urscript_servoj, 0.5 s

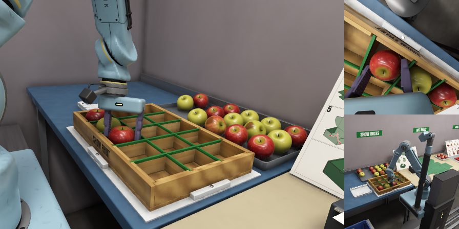R joints -33 32 2 129 -15 36 -13, 348 194 58, -15 -15 -98, -70 71 0, 64. Torso joints 485. Base. Camera 106 -357 299, 58 75 -30, 80 -59 8
servoj([-0.5845, 0.5595, 0.0344, 2.2580, -0.2620, 0.6255, -0.2292])
rq_move(27)
set_torso([0.485])
set_base([0.000, 0.000, 0.0000])

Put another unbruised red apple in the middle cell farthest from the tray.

servoj([-0.5873, 0.5693, 0.0319, 2.2592, -0.2606, 0.6127, -0.2215])
rq_move(0)
